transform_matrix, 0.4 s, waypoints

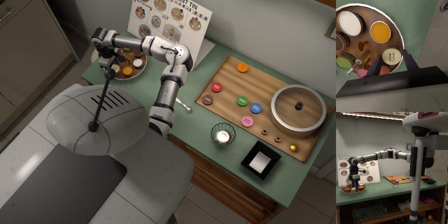R 529 460 56, 0 -1 -100, -96 -27 0, 56. Base. Camera 45 -337 1312, 31 32 -89, 58 -81 -9
matrix: 0.270 -0.963 0.003 0.529 -0.963 -0.270 -0.011 0.460 0.011 0.000 -1.000 0.056; gripper: 0.056
base: 0.000 0.000 0.000

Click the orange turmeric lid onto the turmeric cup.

matrix: 0.271 -0.963 0.003 0.535 -0.963 -0.271 -0.012 0.450 0.012 0.000 -1.000 0.086; gripper: 0.059
